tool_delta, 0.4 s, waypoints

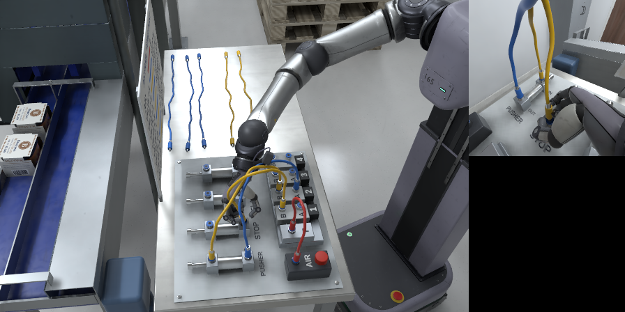R 23 830 576, 41 70 -59, -91 23 -36, 10, tips 15 24 91, 14 56 92, 5 37 65, -8 33 56. Base. Camera 893, -1 73 69, 100 1 0

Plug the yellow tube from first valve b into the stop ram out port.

R501501494498505495499t500500500i500498499m500500499r500500500 B500500500
